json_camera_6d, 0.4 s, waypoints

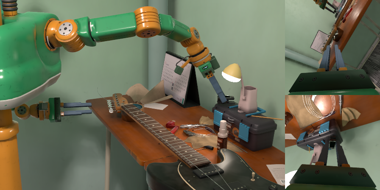R 262 6 1451, 50 82 26, 6 -33 94, 21. L -193 48 1581, 99 -5 14, 8 96 -28, 14. Camera 585, -1 -95 -32
{"right": {"position": [0.262, 0.006, 1.451], "rotation": [-0.862, 0.460, 0.212, 0.055, -0.331, 0.942], "gripper": 0.021}, "left": {"position": [-0.193, 0.048, 1.581], "rotation": [0.121, -0.284, -0.951, 0.084, 0.958, -0.276], "gripper": 0.014}}

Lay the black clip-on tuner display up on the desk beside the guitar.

{"right": {"position": [0.227, -0.020, 1.453], "rotation": [-0.863, 0.480, 0.157, -0.014, -0.333, 0.943], "gripper": 0.015}, "left": {"position": [-0.194, 0.048, 1.581], "rotation": [0.120, -0.284, -0.951, 0.084, 0.958, -0.275], "gripper": 0.014}}
